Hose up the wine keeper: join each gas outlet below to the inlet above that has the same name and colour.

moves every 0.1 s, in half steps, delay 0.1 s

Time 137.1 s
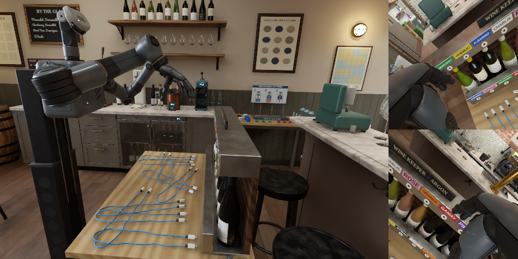C517 R480530460499600500600501502096t517487622i529606624m506607625r482607621e406514388 L463540592499600500400499498096t517513622i529394623m506393625r482393621e376550620

hold
R500504500 L500504500
R500514500e500514500 L500512500e500514500
R500526500e500528500 L500526500e501528501
R500538500e500540500 L500538500e501540501
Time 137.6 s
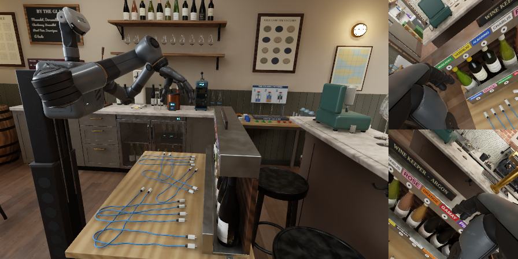C517 R480534460499600500600501502096t517487622i529606624m506607625r482607621e406517388 L463543592499600500400499498096t517513622i529394623m506393625r482393621e376553620

R500546500e499546499 L500546500e499546499
R500552500e499546499 L500552500e494546497
R500548500e499542499 L500548500e494542500
R499540499e499540499 L499540499e499540501
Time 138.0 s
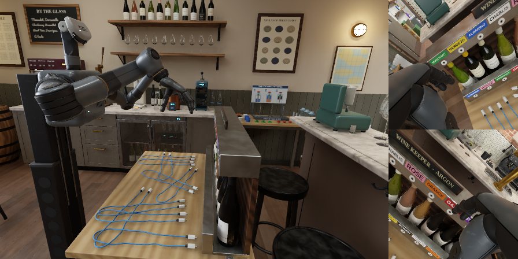C517 R480544460499600500600501502096t517487622i529606624m506607625r482607621e406527388 L463554592499600500400499498096t517513622i529394623m506393625r482393621e375563620

R499538499e500540500 L499540499e500542500
R500540500e500540500 L500540500e500542500
R500542500e500542500 L500542500e500542500
R500540500e500542500 L500540500e500542500
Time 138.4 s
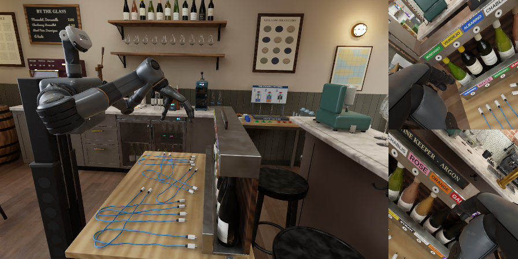C517 R480553460499600500600501502096t517487622i529606623m506607625r482607621e406536388 L463563592499600500400499498096t517513622i529394623m506393625r482393621e375572620

R500538500e501540501 L500538500e500540500
R500540500e500540500 L500538500e500540500
R500540500e500540500 L500540500e500540500
R500538500e500538500 L500538500e500540500
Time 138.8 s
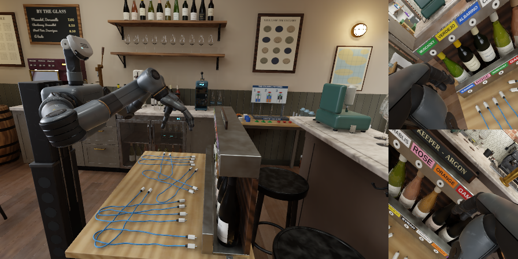C517 R480563460499600500600501502096t517487622i529606623m506607625r482607621e406545388 L463573592499600500400499498096t517513622i529394623m506393625r482393621e375581620

R500536500e500538500 L500538500e500538500
R500532500e501536501 L500532500e503536500
R500522500e503530503 L500522500e507530502
Re500514500
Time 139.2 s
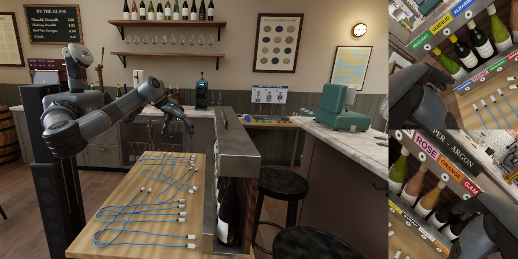C517 R480569460499600500600501502096t517487622i529606624m506607625r482607621e406552388 L463579592499600500400499498096t517513622i529394623m506393625r482393621e376588620

Re500504500 Le501504501
L497500500
hold
R500500500
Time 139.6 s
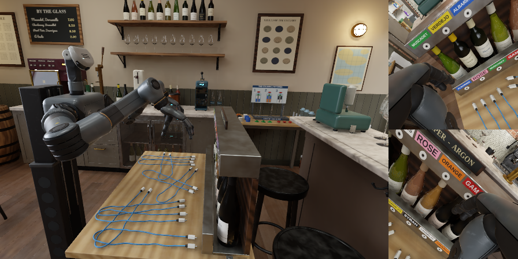C517 R480569460499600500600501502096t517487622i529606623m506607625r482607621e406553389 L463578592499600500400499498096t517513622i529394623m506393625r482393621e376589620

hold
Lm500507500r500502500
Lm500533495r502520501
Lm500555474r504551488
Li500501500m500551458r505562459
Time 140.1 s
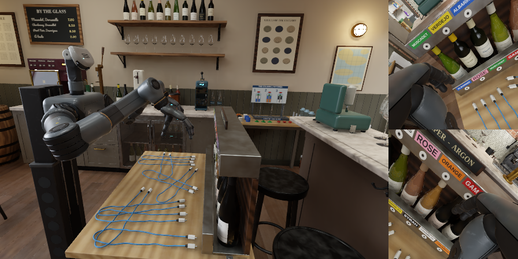C517 R480569460499600500600501502096t517487622i529606623m506607625r482607621e406553389 L463579592499600500400499498092t517513622i529394623m506415623r483406622e376589620

Lm500529461r503544450
hold
Lm500503492r500502485
Lm500501494r500501494
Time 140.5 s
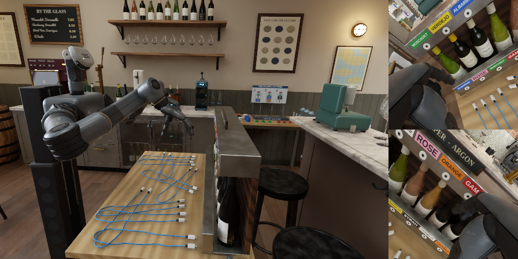C517 R480569460499600500600501502096t517487622i529606623m506607625r482607621e406553389 L463579592499600500400499498071t517513622i529395624m506456579r487461572e376589620

Lr500499495
Rm500493500r500499500
Rm500467495r502480501
Rm500445474r504448488
